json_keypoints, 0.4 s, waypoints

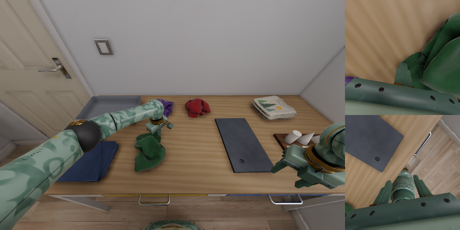R 274 -381 170, -1 0 -100, -66 -75 0, 57. L 555 81 14, 0 0 -100, -71 71 0, 0. Base. Head 0 46. Camera 145 0 598, 70 0 -72, 0 -100 0
{"right": {"points": [275.1, -380.8, 290.4, 300.0, -351.7, 170.3, 248.7, -409.6, 170.6]}, "left": {"points": [554.8, 81.2, 133.8, 548.0, 88.5, 13.8, 562.1, 74.3, 13.8]}, "base": [0.0, 0.0, 0.000], "head": [-0.001, 0.800]}

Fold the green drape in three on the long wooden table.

{"right": {"points": [275.6, -380.8, 290.3, 300.5, -351.8, 170.1, 249.2, -409.6, 170.4]}, "left": {"points": [554.6, 72.4, 180.2, 547.5, 79.5, 60.2, 561.7, 65.4, 60.2]}, "base": [0.0, -0.1, 0.000]}
